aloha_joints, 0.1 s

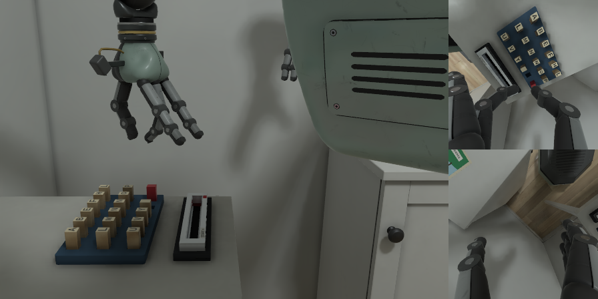R joints -8 122 7 113 -75 28 31, 412 -477 246, 0 0 -100, 0 100 0, 126, tips 0 -75 145, 23 74 147, 0 74 147, -23 74 147. L joints 115 7 -110 99 -69 22 7, 484 -19 170, 1 0 -100, 99 10 1, 21, tips 0 23 144, 23 -99 132, 0 -16 145, -23 -99 132. Torso joints 703. Base. Camera -24 403 325, 59 -76 -27, -78 -62 1
[2.011, 0.123, -1.923, 1.727, -1.205, 0.376, 0.129, 0.16, 0.000, 0.023, 0.144, 0.023, -0.099, 0.132, 0.000, -0.016, 0.145, -0.023, -0.099, 0.132, -0.131, 2.132, 0.117, 1.968, -1.301, 0.494, 0.537, 1.00, 0.000, -0.075, 0.145, 0.023, 0.074, 0.147, 0.000, 0.074, 0.147, -0.023, 0.074, 0.147, 0.703, 0.000, 0.000, 0.000]

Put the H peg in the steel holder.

[1.971, 0.134, -1.917, 1.728, -1.219, 0.336, 0.283, 0.20, 0.000, 0.022, 0.145, 0.023, -0.103, 0.128, 0.000, -0.021, 0.146, -0.023, -0.103, 0.128, -0.131, 2.132, 0.117, 1.968, -1.301, 0.494, 0.537, 1.00, 0.000, -0.075, 0.145, 0.023, 0.074, 0.147, 0.000, 0.074, 0.147, -0.023, 0.074, 0.147, 0.703, 0.000, 0.000, 0.000]
